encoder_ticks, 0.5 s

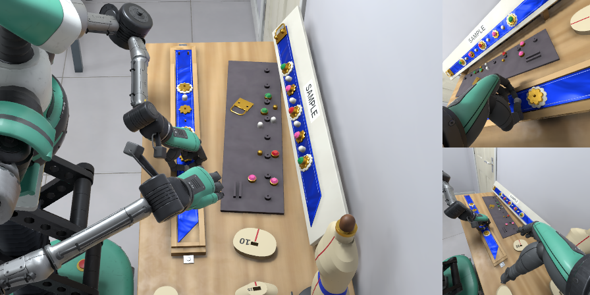R joints 74 97 -53 123 128 -61 -6, 391 -241 277, -21 37 -91, 80 60 6, 96, tips 15 -12 123, 21 106 124, 4 106 125, -13 107 122, -28 104 102. L joints 65 39 -89 127 20 -98 101, 402 66 20, 0 0 -100, -97 -26 0, 3, tips 18 -33 107, 19 -58 109, 7 -45 63, -10 -43 56, -22 -41 51. Torso joints 207. Base. Camera 394 -1116 1305, 6 70 -71, 100 -6 2
2893,3147,1442,3452,3502,1356,1975,96,15,-12,123,21,106,124,4,106,125,-13,107,122,-28,104,102,2790,2487,1037,3492,2276,937,3194,3,18,-33,107,19,-58,109,7,-45,63,-10,-43,56,-22,-41,51,207,0,0,2048

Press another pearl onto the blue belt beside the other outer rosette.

2892,3144,1443,3450,3500,1355,1976,96,15,-12,123,21,106,124,4,106,125,-13,107,122,-28,104,102,2784,2485,1033,3481,2269,946,3195,0,21,-60,88,24,-32,87,7,-44,64,-10,-43,56,-22,-41,51,207,0,0,2048
